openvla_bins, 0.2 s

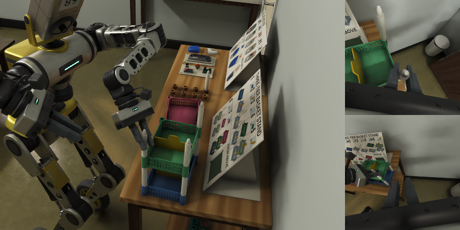R -216 40 782, 73 49 47, 10 61 -79, 15. L -75 85 1027, 41 91 7, -74 38 -56, 16. Base. Camera 920, 4 -80 -60

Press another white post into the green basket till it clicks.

128 128 128 128 128 128 34 128 128 128 128 128 128 0 128 128 128
